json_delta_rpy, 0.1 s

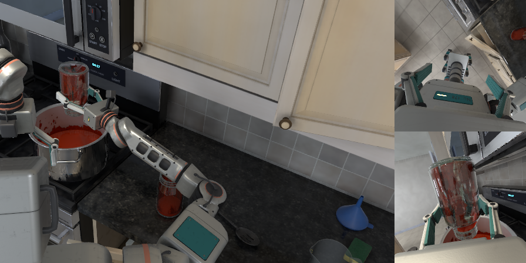R 784 -91 1297, 79 61 9, 62 -78 -7, 95. L 343 11 1368, 0 0 -100, 0 -100 0, 144. Camera -500 -203 2115, 77 -20 -60, -18 -98 10

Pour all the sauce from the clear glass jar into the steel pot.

{"right": {"grip": 0.52}}
